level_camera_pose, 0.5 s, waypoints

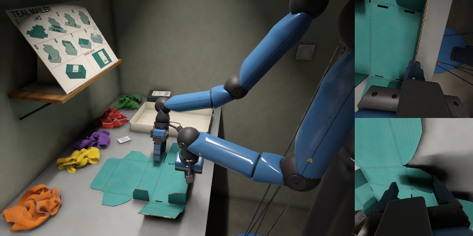R -74 691 901, -8 93 -37, 20 38 91, 80. L 51 651 713, 5 96 26, 98 0 -21, 3. Base. Camera 1548, 0 48 87, 100 -1 0
R482673475492593463520538591080 L513663428505596526598500479003 B500500500

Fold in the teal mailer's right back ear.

R480666467492593463519538591080 L513665429505597523598500479000
